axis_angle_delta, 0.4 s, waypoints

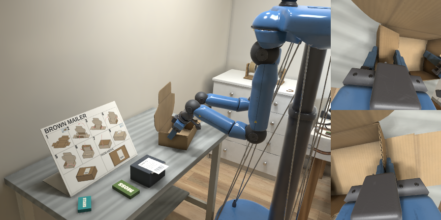R 514 -69 820, 46 6 -89, 11 -99 -1, 7. L 490 154 875, 51 -16 -85, 0 -98 19, 49. Base. Camera -23 1485 1590, 36 -85 -38, -92 -40 3

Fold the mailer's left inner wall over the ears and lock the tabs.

right position: 0.0 0.1 -0.9; rotation: -0.66 -0.67 -0.35 0.9; gripper: 0.0
left position: 0.4 0.5 -2.9; rotation: 0.87 -0.01 0.49 18.9; gripper: 4.9
base: 0.0 0.0 0.0
